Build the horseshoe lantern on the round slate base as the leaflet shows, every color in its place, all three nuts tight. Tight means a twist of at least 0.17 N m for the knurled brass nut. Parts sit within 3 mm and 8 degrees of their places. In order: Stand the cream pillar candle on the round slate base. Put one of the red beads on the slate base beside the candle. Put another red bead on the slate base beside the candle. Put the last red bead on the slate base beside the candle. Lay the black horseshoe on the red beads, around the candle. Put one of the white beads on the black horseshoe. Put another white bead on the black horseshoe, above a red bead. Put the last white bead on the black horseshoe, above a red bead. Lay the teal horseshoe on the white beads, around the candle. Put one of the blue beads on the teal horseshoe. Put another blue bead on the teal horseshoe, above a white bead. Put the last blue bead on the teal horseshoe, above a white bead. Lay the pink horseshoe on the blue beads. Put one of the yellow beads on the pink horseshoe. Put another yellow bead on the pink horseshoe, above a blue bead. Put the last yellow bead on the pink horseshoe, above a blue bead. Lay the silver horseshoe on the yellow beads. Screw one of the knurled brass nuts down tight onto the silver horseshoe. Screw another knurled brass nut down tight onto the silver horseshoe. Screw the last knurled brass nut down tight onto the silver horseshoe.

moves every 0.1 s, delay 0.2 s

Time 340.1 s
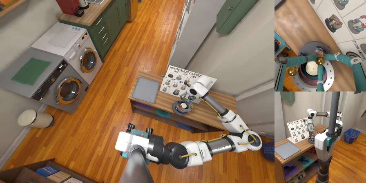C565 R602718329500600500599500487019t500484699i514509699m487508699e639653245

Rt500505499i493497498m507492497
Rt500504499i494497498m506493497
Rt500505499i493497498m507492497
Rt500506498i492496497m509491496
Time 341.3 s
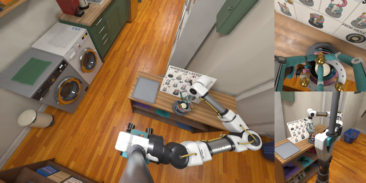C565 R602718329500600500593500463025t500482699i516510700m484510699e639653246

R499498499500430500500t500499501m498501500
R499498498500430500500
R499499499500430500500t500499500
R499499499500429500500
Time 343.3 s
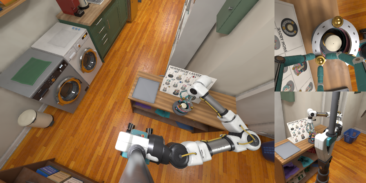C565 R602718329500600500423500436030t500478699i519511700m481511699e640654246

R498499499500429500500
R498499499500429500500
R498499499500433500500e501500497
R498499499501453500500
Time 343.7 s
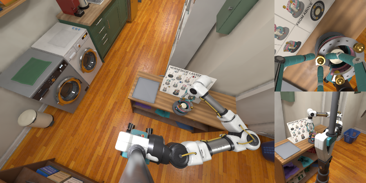C565 R602718329500600500498500400030t500478699i519511700m481511699e640655246

R498498499501476500500
hold
hold
hold
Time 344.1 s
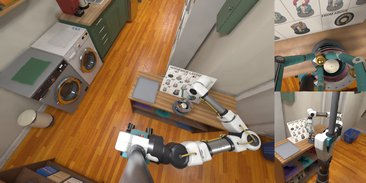C565 R602718329500600500548500412030t500478699i519511700m481511699e640654246

Rt500502500i498498500m502498500
Rt500504500i496497500m504497500
Ri496497500
Rt500500501i499499500m501500500
Rt500503499i494496498m505497498
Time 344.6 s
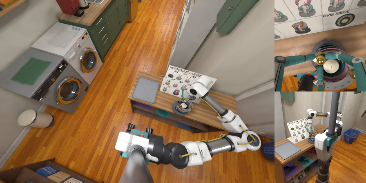C565 R602718329500600500548500412024t500481699i516509700m484509699e640654246

Rt500505498i492496497m507496497
R499499500500504500500t500505498i492495497
R499499500500523500500t500503499i493496497
R499498500500545500500
R499498500500561500500i493497498
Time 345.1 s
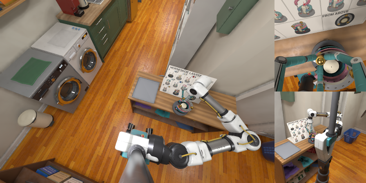C565 R602718329500600500541500409020t500483698i515508699m486508699e640654246

R499498500500567500500e500500499
R499498499500569500500
R499498499500569499500t500504499i491497497m506494498
R499498499500569499500t500505499i490497497m507494498e500498499
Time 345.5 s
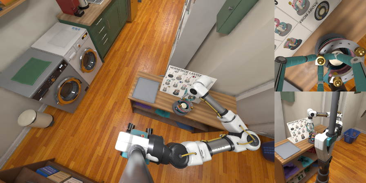C565 R602718329500600500466500406020t500483698i515508699m487509699e640654246

R499498499500569500500i489497496m508493497
R499498499500569500500i490496497
R499499498500569500500
R499498499500569500500i491497497m507495497e501498496
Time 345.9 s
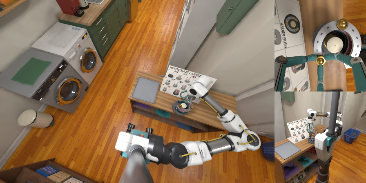C565 R602718329500600500408500462020t500484699i514508699m486508699e640654246

R499498499500570500500t500505498i490497497m508494497
R499498499500570500500
R498498499500569500500
R498498499500569500500
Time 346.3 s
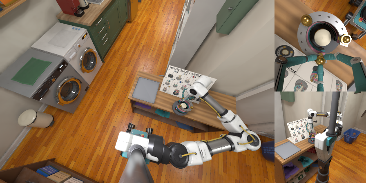C565 R603719329500600500410500544020t500484698i514508699m486508699e640654246

R498498499500569500500e501498497
R498498499500569500500
R498498499500569500500
R498498499500569500500
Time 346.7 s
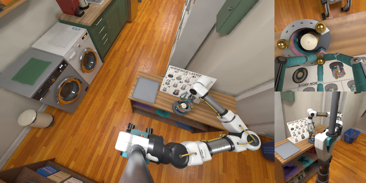C565 R602718329500600500472500596020t500484698i514508699m486508699e640653245

R498498499500569500500
R498498499500569500500e500498499
R498498499500569500500
R498498499500570499500
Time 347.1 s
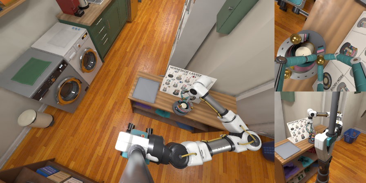C565 R602718328500600500552500585020t500484698i514508699m486508699e639653245

R498498499500570499500
R498498500500569500500e500499499
R498498500501569500500
R498498500501569500500i490497497m509493496
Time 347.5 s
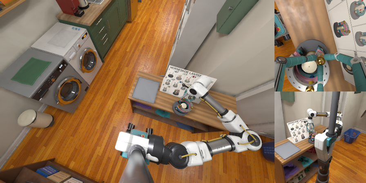C565 R602718328500600499598500518020t500484698i514508699m486508699e639653246

R498498499500565499500
R499498500500546500500
R498498500500524500500t500503499i491498497m507494497
Rt500502500i493499498m506495498
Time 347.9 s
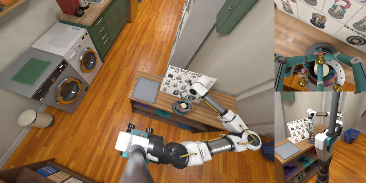C565 R602718329500600500584500445020t500484698i514508699m486508699e639653246

R498498499
hold
R498498499500499500500t500502499i495499498m505496498
R498498499500496500500t500501500i498500500m502499500
R498498499500491500500t500499500i501500500m499500500
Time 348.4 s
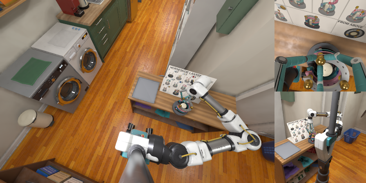C565 R602718329500600500580500440020t500484699i514509699m486508699e639653246

R498498499500481500500t500498500i501500500m499501500e501497496
R499498499500470500500t500498500i501501500m498501500
R499498499500454500500t500498500i501501500
R499498499500442499500
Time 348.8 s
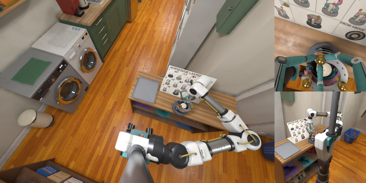C565 R602718329500600500588500452024t500482699i516510700m484509699e639653246

R499499499500433500500
R499498499500430500500t500499500i502500500m499501500e501500497
R499499498500429500500m498501500
R499498499500430500500t500498501
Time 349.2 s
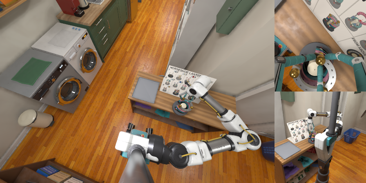C565 R602718329500600500598500520026t500481699i517511700m483510699e640654246

R499498499500430500500
R499499499500429500500
R499499499500429500500e501500496
R499499499500429500500
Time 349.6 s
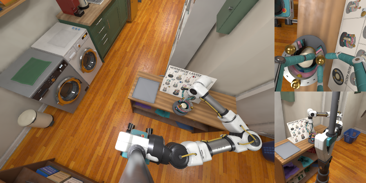C565 R602717329500600500550500587030t500478700i518511700m481511699e640653246

R499498499500429500500
R499499500500429500500
R499499500500429500500e501500497
R499499500500430500500
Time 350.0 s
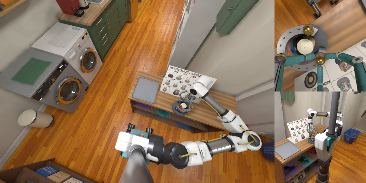C565 R602718329500600500466500594030t500478700i518511700m481511699e640654245

R499498500500430500500
R499499499500429499500
R499499500500429500500
R498499500500429500500e500500499
